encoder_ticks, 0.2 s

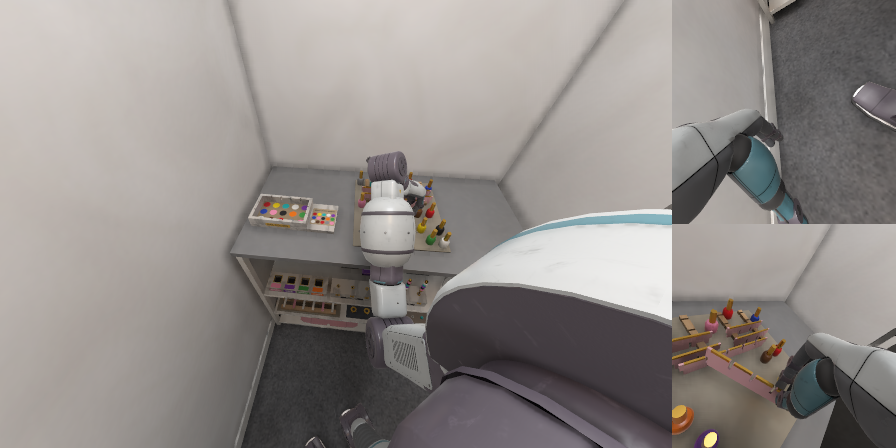R joints 23 1 27 119 -46 -113 49, 455 -539 970, 0 0 -100, -21 -98 0, 0, tips 22 48 153, 30 68 154, 6 69 154. L joints -10 11 -4 49 1 -23 -5, 78 366 272, -48 25 -84, -85 9 51, 119, tips 22 14 152, 30 -130 154, 6 -130 154. Torso joints 563. Base. Head -32 49. Camera 102 -41 1541, 56 -35 -75, -52 -85 0
2306,2064,2359,3402,1530,764,2605,0,22,48,153,30,68,154,6,69,154,1931,2174,2006,2608,2055,1784,1987,119,22,14,152,30,-130,154,6,-130,154,563,0,0,2048,1689,2601

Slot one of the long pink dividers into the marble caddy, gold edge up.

2324,2062,2319,3410,1534,762,2568,0,22,54,151,30,64,154,6,67,154,1931,2174,2005,2606,2057,1785,1986,119,22,14,152,30,-130,154,6,-130,154,563,0,0,2048,1690,2601
